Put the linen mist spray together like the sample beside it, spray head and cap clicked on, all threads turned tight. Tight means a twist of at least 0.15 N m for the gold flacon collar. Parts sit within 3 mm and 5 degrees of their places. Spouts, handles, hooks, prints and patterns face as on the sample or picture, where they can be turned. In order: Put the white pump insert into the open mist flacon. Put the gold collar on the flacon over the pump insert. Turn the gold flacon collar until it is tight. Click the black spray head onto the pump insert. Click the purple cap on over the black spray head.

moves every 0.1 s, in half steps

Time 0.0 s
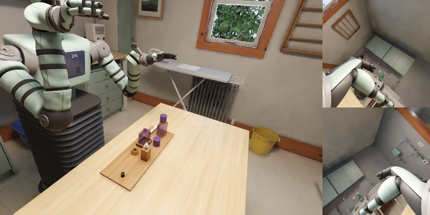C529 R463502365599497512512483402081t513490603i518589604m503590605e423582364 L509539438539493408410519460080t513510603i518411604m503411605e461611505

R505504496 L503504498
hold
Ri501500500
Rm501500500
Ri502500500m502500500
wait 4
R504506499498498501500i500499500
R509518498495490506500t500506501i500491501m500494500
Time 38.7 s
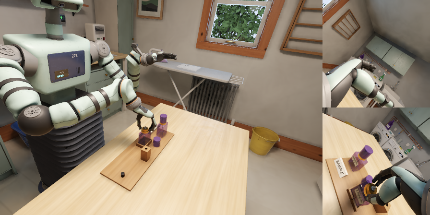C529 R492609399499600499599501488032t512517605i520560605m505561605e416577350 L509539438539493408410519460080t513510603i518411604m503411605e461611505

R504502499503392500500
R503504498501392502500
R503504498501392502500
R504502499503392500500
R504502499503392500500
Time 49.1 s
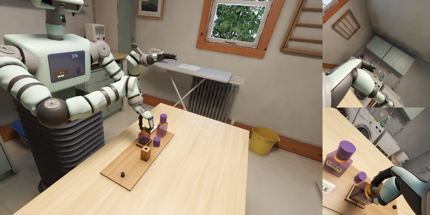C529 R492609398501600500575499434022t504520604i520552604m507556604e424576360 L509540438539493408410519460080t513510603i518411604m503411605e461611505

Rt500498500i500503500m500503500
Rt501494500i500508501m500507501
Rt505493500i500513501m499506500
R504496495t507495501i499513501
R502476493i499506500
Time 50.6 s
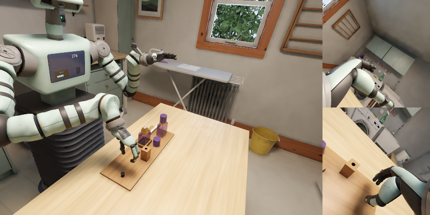C529 R479615360500600500579500438039t512513604i520565605m506565605e398578336 L509539438539493408410519460080t513510603i518411604m503411605e461611505

R487520450500498500500
R493514468e470488480
R498510484
R502506493
hold
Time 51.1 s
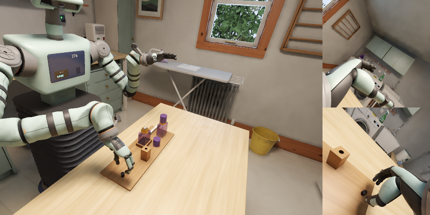C529 R476618352500600499579500439039t512513604i520565605m506565605e392577333 L509539438539493408410519460080t513510603i518411604m503411605e461611505

hold
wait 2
R503504500500488500500
R503504500500474500500
R503504498501454502500
R503504498501434502500
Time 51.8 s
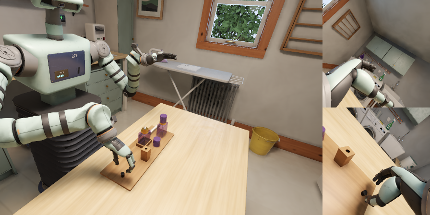C529 R476618352500600499590500456039t512513604i520565605m506565605e389576331 L509539438539493408410519460080t513510603i518411604m503411605e461611505

R502504499501418502500
R502504499503408500500
R504504499503404500500
R504504499502404499500
R503502498502410499500
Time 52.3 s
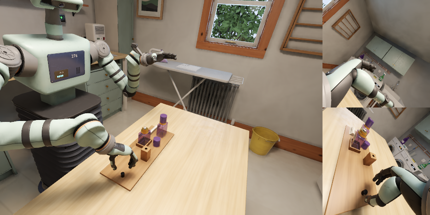C529 R476618353499600500592501539039t513513604i520565605m506565605e387572329 L509539438539493408410519460080t513510603i518411604m503411605e461611505

R503502498500418500500
R504502499500430500500
R504502499502442499500
R504504499501458502500
R504504499498472501500
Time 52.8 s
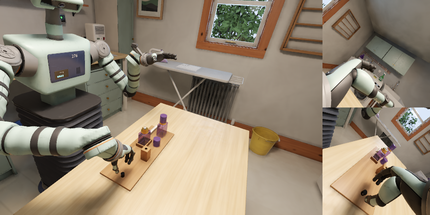C529 R476618353500600501556499583039t513513604i520565605m506565605e396573333 L509539438539493408410519460080t513510603i518411604m503411605e461611505

R504502499500484500500
R503504498500492500500
R505504496
hold
hold
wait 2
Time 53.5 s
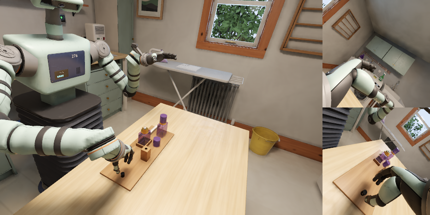C529 R476618353500600500546500589039t513513604i520565605m506565605e398573334 L509539438539493408410519460080t513510603i518411604m503411605e461611505

R503506498500492500500t500505500i500495500m500496500
R503510498500480500500
R506514498501466502500t500505500i500495500m500496500
R508518497500454503500t500504500i500495500m500496500
R508520497498452501500t500504500i500496500m500496500
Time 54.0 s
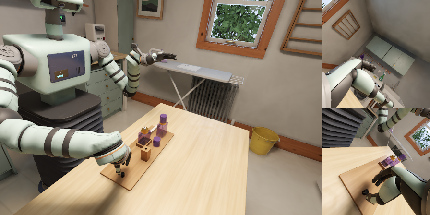C529 R475620353500600501528500596030t513518604i520560605m506561605e405573338 L509539438539493408410519460080t513510603i518411604m503411605e461611505

R508522497500454500500t500504500i500495500m500496500
R508528497500466500500t500504500i500496500m500496500
R508534497497480500500t500504500i500496500m500496500
R506530495t500504500i500495500m500496500
R508522494500498500500t500504500i500495500m500496500
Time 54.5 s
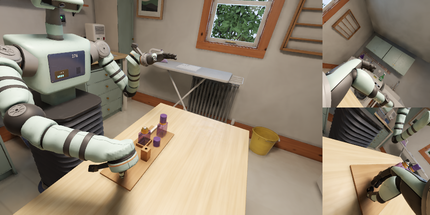C529 R476627353500600499496501600017t513524604i520553605m506554605e414574346 L509539438539493408410519460080t513510603i518411604m503411605e461611505

Rt500504500i500495500m500496500
Rt500504500i500495500m500496500
Rt500505500i500495500m500496500
R506506495t500499500i499500500m500496501
Rt500499500m500496501
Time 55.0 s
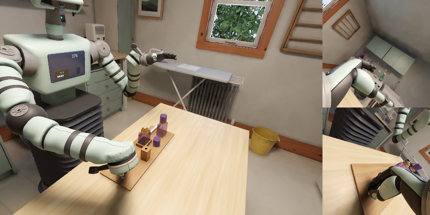C529 R476628353500600500496500600009t513527605i521548606m506548605e414574347 L509539438539493408410519460080t513510603i518411604m503411605e461611505

Rt500504499i499497499m500500499
Rt501510498i499494499m500500499
Rt501512497i499494498m500499498
R509494498500504500500t501510497i499494498
R509476506500508500500m499497499
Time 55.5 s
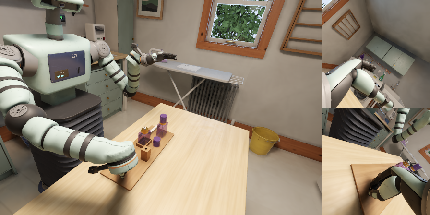C529 R476627353500600500497500600007t512528605i520548606m506548605e413574346 L509540438539493408410519460080t513510603i518411604m503411605e461611505

R515460526500522500500m499497499
R523450550500542500500i499493498
R529446568501554502500t502509498m500496498
R534446577503560500500t502510497i498492497
R536450581502562499500t502511497m500495498
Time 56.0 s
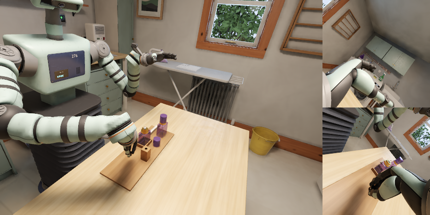C529 R481613368499600499536501593006t512529605i521547606m505548605e407571339 L509539438539493408410519460080t513510603i518411604m503411605e461611505

R537456585502562499500m500496498
R536462588502560499500
R538468589502560499500
R536476581502554499500
R531482567502544499500
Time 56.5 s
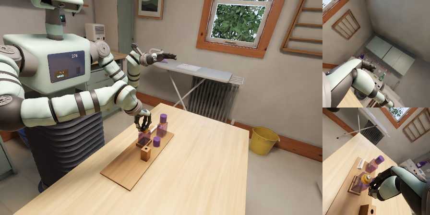C529 R490602391499600499580501560006t512529605i521547606m505547604e412565340 L509539438539493408410519460080t513510603i518411604m503411605e461611505

R522492549502532499500
R514504525502518499500
R509510508500508500500
hold
hold
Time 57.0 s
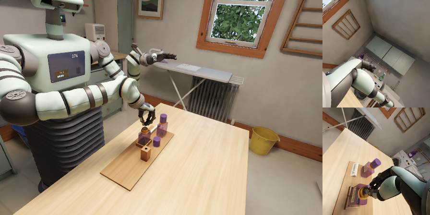C529 R492602399499600500589501546006t512529605i521547606m505547604e416563344 L509539438539493408410519460080t513510603i518411604m503411605e461611505

Rt503512496i498492497
hold
hold
R500506497503504498500
R499510496506506498500
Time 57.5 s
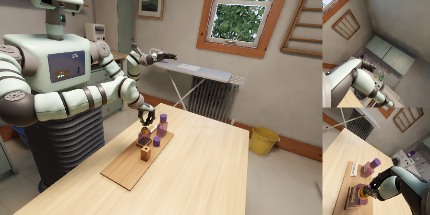C529 R492602399500600501590499544006t513529605i521547606m505547604e415564343 L509539438539493408410519460080t513510603i518411604m503411605e461611505

R499512496506504498500
R500514497503502500500
hold
R504508499
hold
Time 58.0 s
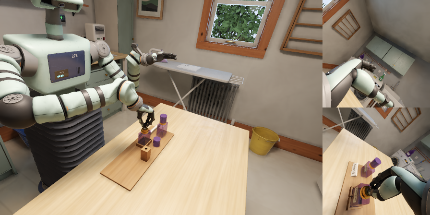C529 R492603399500600503590498543006t513529604i521547606m505547604e414565343 L509539438539493408410519460080t513510603i518411604m503411605e461611505

hold
Rt503514495i497490496
R505510496t504520492i497487494m500493497
R505514496t504522491i497486494
R503518498
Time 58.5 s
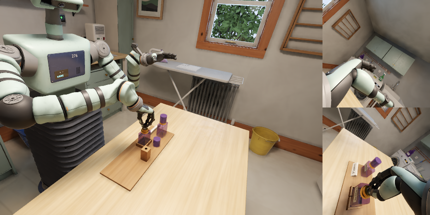C529 R492604398500600503590498543005t513529604i522546605m506547604e414566343 L509539438539493408410519460080t513510603i518411604m503411605e461611505

R504520499i495487494m499492496
R504520499
hold
hold
R505508496
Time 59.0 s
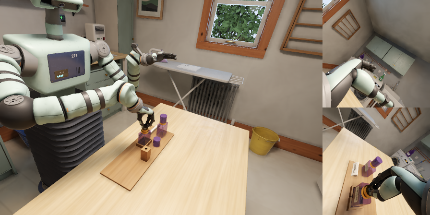C529 R492605399501600503590498543005t511529604i520546605m505547604e414567343 L509539438539493408410519460080t513510603i518411604m503411605e461611505

R503504498t507522491
R503504498
hold
hold
R503506498i497486494
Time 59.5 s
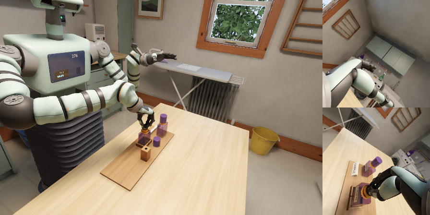C529 R492605399500600503590498543005t512529604i520546605m505547604e414566343 L509539438539493408410519460080t513510603i518411604m503411605e461611505

R503508498
R503514498
R503520498t506523490i495485493
hold
Rm500495498
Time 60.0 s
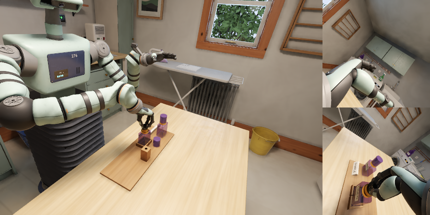C529 R492606398501600503590498543002t513531604i522545605m505545603e414567343 L508539438539493408410519460080t513510603i518411604m503411605e461611505

R506508501
R506502501
R504502499i494484492
hold
Rt505519493i495485493m499496499
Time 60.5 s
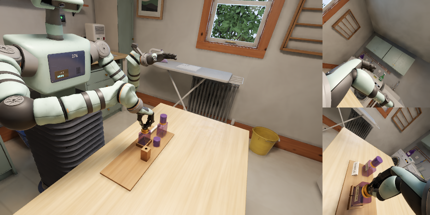C529 R492606398500600503590498543003t515530604i520548606m505543602e414567343 L509539438539493408410519460080t513510603i518411604m503411605e461611505

Rt503517494i497485494m500500501
Rt500511496i498490496m500502501
Rt500503499i498497499m500501500
Rt499499500i499500500
Rt500498500i499501500m500501500
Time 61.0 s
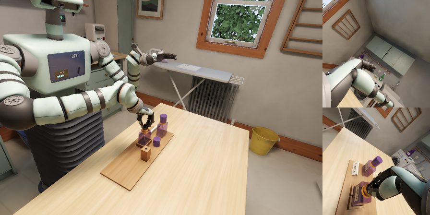C529 R492606398500600503590498543005t516529604i520550606m505543602e414567343 L509539438539493408410519460080t513510603i518411604m503411605e461611505

Rt500498500i499501500m501502500
Rt500498499i499502499m501503500
Rt499495500i500506499m501508501
Rt498488500i500513499m500517502
Rt497489500i500510499m500518502
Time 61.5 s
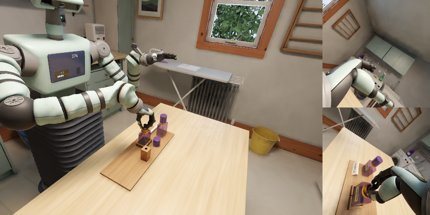C529 R492606398500600503590498543024t515521604i520559606m506555604e414567343 L509539438539493408410519460080t513510603i518411604m503411605e461611505

Rt498494500i500505500m500510502
Rt498499500m500503501
Ri500499500
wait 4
R504502499
R506496501497500500500
R507490502493500500500
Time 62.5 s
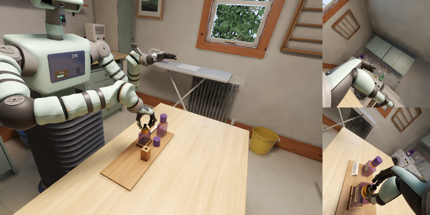C529 R492605399500600502590499543031t513518604i520561605m506561605e414566343 L509539438539493408410519460080t513510603i518411604m503411605e461611505

R506494501
hold
hold
R504500499t500502500i500498500m500498500
R504498499t500504500i500496500m500496500
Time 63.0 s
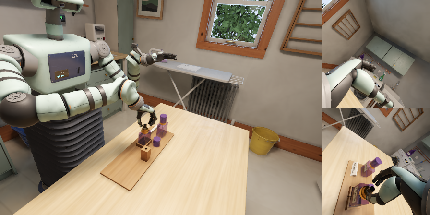C529 R492604399500600500590500543029t513519604i520560605m505560605e415565344 L509539438539493408410519460080t513510603i518411604m503411605e461611505

R504500499t500504500i500496500m500496500
Rt500504500i500496500m500496500
Rt500504500i500496500m500496500
Rt500504500i500496500m500496500
Ri500496500m500496500
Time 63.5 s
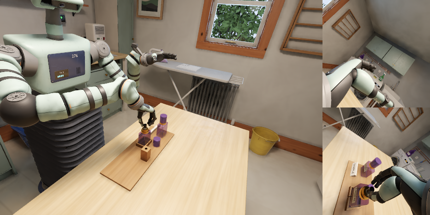C529 R492603399500600500590500543017t513524604i520554605m505554605e415565344 L509539438539493408410519460080t513510603i518411604m503411605e461611505

Rt500504500i500496500m500496500
Rt500499500i500495500m500496500
Ri500495500m500495500
Ri500495500m500495500
R504504499501500502500i500495500m500495500
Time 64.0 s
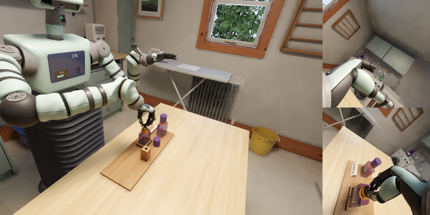C529 R492603399500600500590500543011t513524604i520547605m505547605e415565344 L509539438539493408410519460080t513510603i518411604m503411605e461611505

R505504496508500504500i500495500m500495500
R505504494516500505500t500501500i500497500m500497500
R504506492519500506500t500506499i499498499m500499499
R504504492519500506500t501511497i499497498m499498498
R504504495512500503500t501514496i499495497m499497497
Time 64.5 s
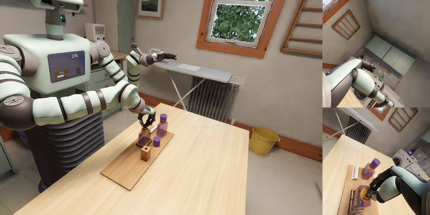C529 R493603399495599515590498543007t513525604i520546606m505545605e414567343 L509539438539493408410519460080t513510603i518411604m503411605e461611505

Rt501512497
Ri498493497m500495498
hold
Rt501508498i499495498m500496498
Rt500503499i500498499m500499499
Rt500500499i501500500m500501500
